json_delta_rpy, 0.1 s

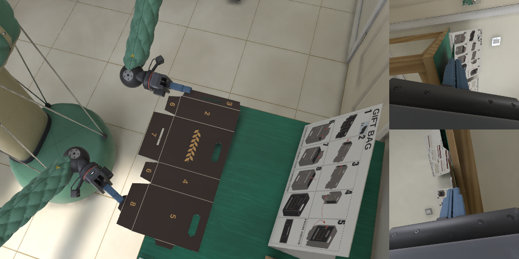R 597 -278 801, 91 -42 -1, -1 0 -100, 1. L 703 139 840, 100 -3 0, -1 -35 94, 1. Base. Camera 946 -470 1969, -14 38 -91, 96 27 -4

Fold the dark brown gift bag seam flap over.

{"left": {"position": {"x": 0.0, "y": -7.2, "z": 10.4}, "rotation": {"roll": 7.7, "pitch": -0.1, "yaw": 0.0}}}
